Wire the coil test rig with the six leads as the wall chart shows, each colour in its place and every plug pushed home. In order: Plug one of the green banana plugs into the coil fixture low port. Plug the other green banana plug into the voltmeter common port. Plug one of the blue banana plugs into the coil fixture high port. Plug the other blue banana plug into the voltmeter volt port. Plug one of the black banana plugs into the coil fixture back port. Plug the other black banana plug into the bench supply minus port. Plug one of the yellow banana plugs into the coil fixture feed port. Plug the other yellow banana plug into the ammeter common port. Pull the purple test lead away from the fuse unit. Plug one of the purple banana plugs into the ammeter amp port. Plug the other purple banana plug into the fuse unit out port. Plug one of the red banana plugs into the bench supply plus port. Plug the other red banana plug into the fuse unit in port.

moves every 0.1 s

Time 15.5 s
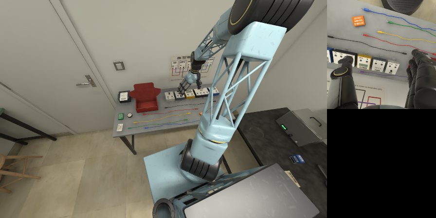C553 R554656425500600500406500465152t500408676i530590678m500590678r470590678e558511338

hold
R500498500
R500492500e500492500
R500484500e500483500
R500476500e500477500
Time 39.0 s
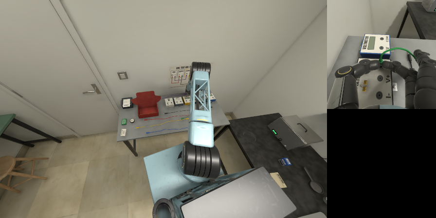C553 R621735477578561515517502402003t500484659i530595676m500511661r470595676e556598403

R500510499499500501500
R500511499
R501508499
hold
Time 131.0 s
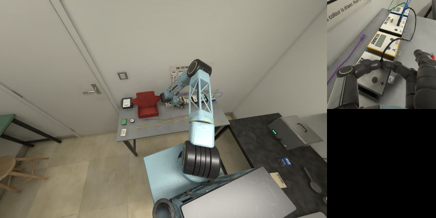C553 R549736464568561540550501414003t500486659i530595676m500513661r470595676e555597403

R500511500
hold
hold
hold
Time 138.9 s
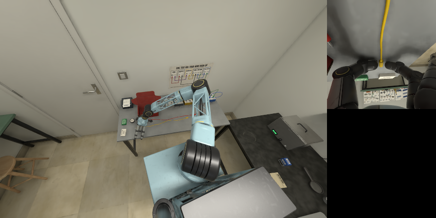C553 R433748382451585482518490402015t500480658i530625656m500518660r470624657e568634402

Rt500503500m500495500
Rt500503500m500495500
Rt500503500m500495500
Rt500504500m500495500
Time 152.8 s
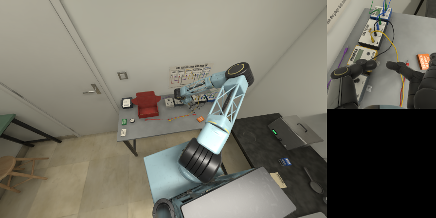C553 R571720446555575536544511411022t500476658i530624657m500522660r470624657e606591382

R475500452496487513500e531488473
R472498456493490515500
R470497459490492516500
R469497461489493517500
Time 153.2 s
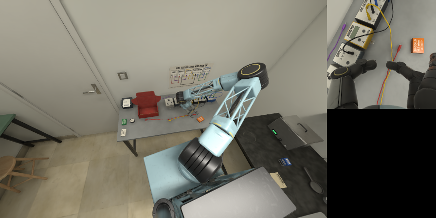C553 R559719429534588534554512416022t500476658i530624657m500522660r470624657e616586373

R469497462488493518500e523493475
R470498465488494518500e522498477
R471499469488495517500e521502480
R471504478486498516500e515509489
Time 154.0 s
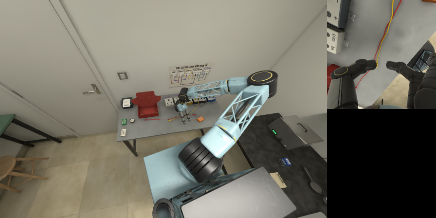C553 R536722411492600500554505416022t500476658i530624657m500522660r470624657e627591364

R475511495484502515500
R476511494484502515500
R475512495484502515500
R475513494485502514500
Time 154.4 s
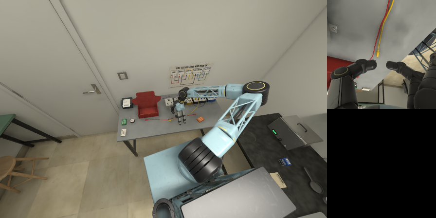C553 R526727408473594479552496414022t500476658i530624657m500522660r470624657e630608365

R476513495486502513500
R481517495488502511500
R486521497491501508500
R493521498
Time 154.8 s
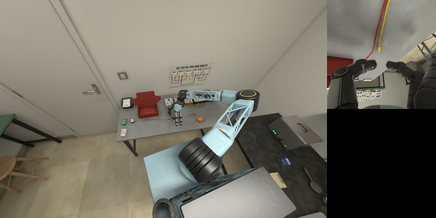C553 R519733406460585466551490415022t500476658i530624657m500522660r470624657e630625366

R497517499
R500510499e501511498
R500504500500501500500e502508497
Re502501498
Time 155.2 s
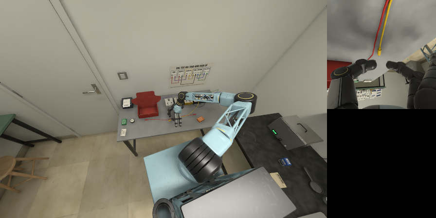C553 R519737406460585466551490414022t500476658i530624657m500522660r470624657e629631366

hold
hold
R499505500
R498512499
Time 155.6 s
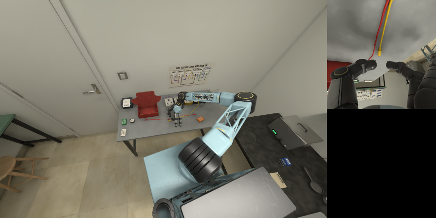C553 R518738406460585466550490414022t500476658i530624657m500522660r470624657e629630367

R496519499501500500500
R497521499
R498518499
R499512499
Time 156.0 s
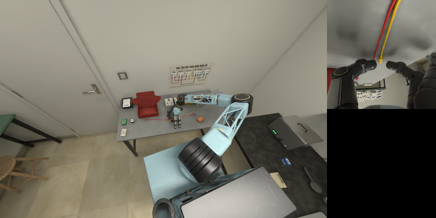C553 R517746406460585467550491414022t500476658i530624657m500522660r470624657e628634368

hold
R500502500
hold
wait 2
R500501500
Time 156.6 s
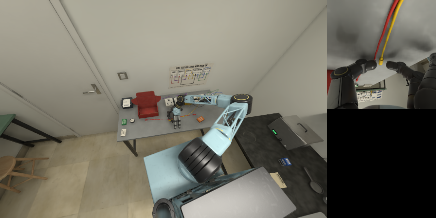C553 R517747406460585467550491414022t500476658i530624657m500522660r470624657e627635368

R500503500
R500504500
R500504500
R500505500
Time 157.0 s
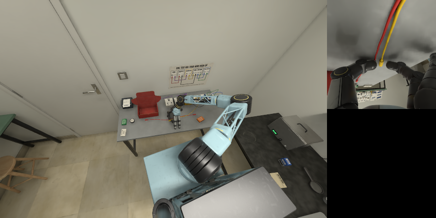C553 R517748406460585467550491414022t500476658i530624657m500522660r470624657e627636368

R500499500
hold
hold
hold
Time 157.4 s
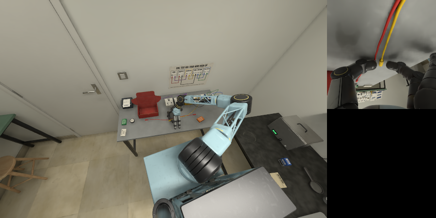C553 R517748406460586467550491414022t500476658i530624657m500522660r470624657e627636368

R500500500
hold
Rt500503500m500497500
R501501500t500505500m500495500
Rm500495500
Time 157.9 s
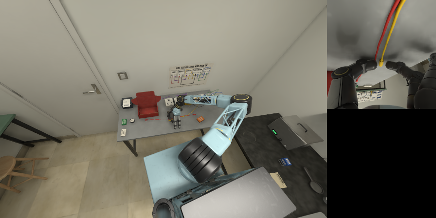C553 R518748406460586467550491414018t500478658i530624657m500520660r470624657e627636368

R501501500t500504500m500495500
Rt500503500m500495500
Rt500503500m500495500
Rt500504500m500495500
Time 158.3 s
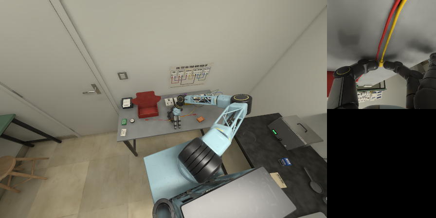C553 R518748406460586467550491414009t500481658i530624657m500514660r470624657e627636368

Rt500504500m500495500
Rt500504500m500495500
Rt500500499m500499499
Rt500506496i500497503m500489493r500497503
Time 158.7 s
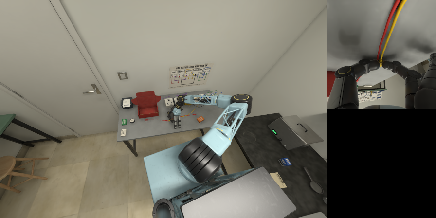C553 R518748406460586467550491414004t500483658i530624657m500511661r470624657e627636368

Rt500513492i500494505m500479486r500493506
Rt500518490i500493506m500473481r500493506
Ri500492506r500492506
Rt500518489i500492506r500492506
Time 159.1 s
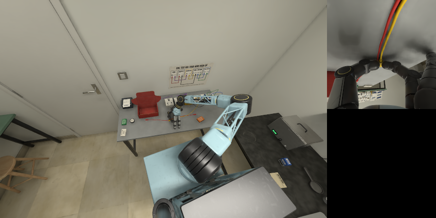C553 R518748406460586467550491414004t500484659i530618663m500511661r470617663e627636368

Ri500492506m500472480r500492506
Ri500492505r500492505
Ri500492505r500492505
R500501499501500499500i500492505r500492505
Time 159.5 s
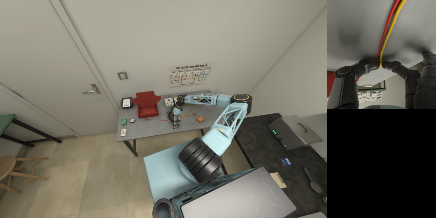C553 R518748406460586467550490414003t500483659i530612666m500510661r470607670e627636368

R499501500502500497500i500492505r500492505
R499502500504499494500
R499502500504500493500t500519488i500492505
R499502500504500494500i500492505
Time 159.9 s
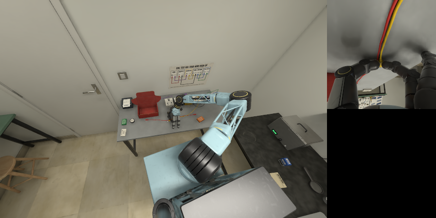C553 R518748406467589470550490414003t500483659i530609668m500510661r470600675e624630372

R500502500i500492505
Ri500492505
hold
hold
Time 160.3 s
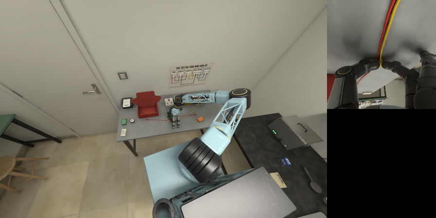C553 R518748406469591471549489414003t500483659i530607670m500510661r470600675e623628373

R500501500i500492505
R500498500
R500492501
R500485501i500495503m500472480
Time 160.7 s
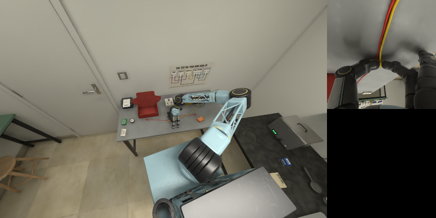C553 R518746406469591471549489414003t500483660i530603673m500510661r470600675e623627373

R500478501501500500500
R502474502502501499500
R506476507504503496500
R511480512507505493500
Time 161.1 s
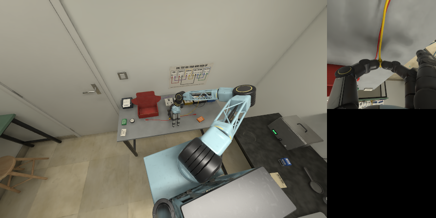C553 R519737407471592475548491413003t500483660i530601674m500509660r470600675e625618372

R515486516509508491500e497464500
R517489518511509489500e493463502
R519491519512509488500e489462504
R518491520513509488500e485462506
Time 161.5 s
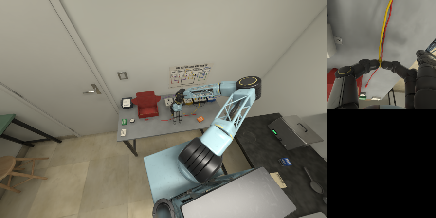C553 R526732414482598491536498407003t500483660i530601674m500509660r470599675e622603372

R518492520513510487500e483465507
R518491520512510487500
R518492520512509487500
R518491521512508486500
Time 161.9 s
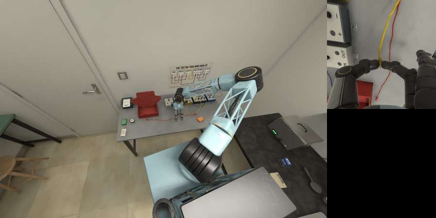C553 R533729423499600509524509403003t500483660i530601674m500509660r470599675e615591375

R519491522511507484500
R519491522510507484500
R519492523510507483500e473491516
R520492522510507483500
